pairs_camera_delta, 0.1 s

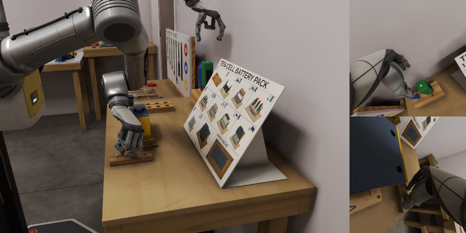R -153 117 869, -25 97 1, 79 20 -58, 5, tips 17 35 122, 18 66 124, 7 46 80, -11 44 71. L 143 -326 1161, 3 92 39, -98 11 -18, 69, tips 12 -8 134, 26 -93 135, 7 -94 135, -11 -44 71. Base. Camera 448, -2 -93 -36

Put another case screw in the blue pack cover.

R: position x=+0 y=+0 z=+0 grip=-4 thumb thumb_x=+0 thumb_y=+3 thumb_z=+1 index index_x=+1 index_y=-5 index_z=+0 middle middle_x=+0 middle_y=+0 middle_z=+0 ring ring_x=+0 ring_y=+0 ring_z=+0 | L: position x=+0 y=+0 z=+0 grip=+1 thumb thumb_x=+0 thumb_y=+1 thumb_z=+0 index index_x=+0 index_y=+0 index_z=+0 ring ring_x=+0 ring_y=+0 ring_z=+0 | base forward=+0 left=+0 turn_left=+0.0
